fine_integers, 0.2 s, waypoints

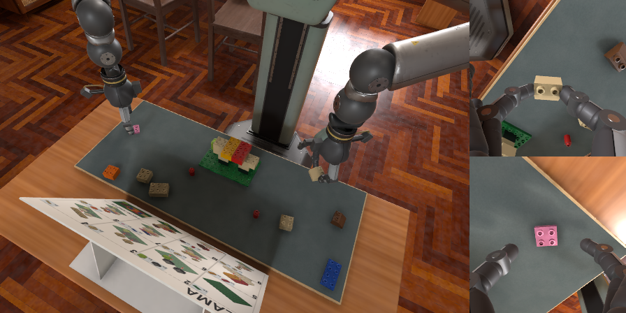R 521 -295 55, 0 0 -100, -73 -68 -1, 73, tips 0 -44 143, 23 103 129, 0 46 146, -23 100 132. L 447 273 87, 1 0 -100, 79 61 1, 25, tips 0 22 144, 23 -86 141, 0 -21 146, -23 -86 141. Base. Camera 922 233 688, -55 -23 -80, -45 89 5
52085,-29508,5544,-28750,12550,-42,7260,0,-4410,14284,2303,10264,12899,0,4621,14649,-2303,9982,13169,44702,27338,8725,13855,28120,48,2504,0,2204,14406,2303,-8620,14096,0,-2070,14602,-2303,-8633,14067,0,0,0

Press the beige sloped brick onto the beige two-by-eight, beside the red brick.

52147,-29498,5546,-28748,12585,-62,6298,0,-3910,13584,2303,10179,12992,0,4021,14149,-2303,10290,12877,45235,24883,9643,8752,30070,-58,1037,0,37,13523,2303,-7920,14496,0,1330,12996,-2303,-7933,14467,0,-11,2
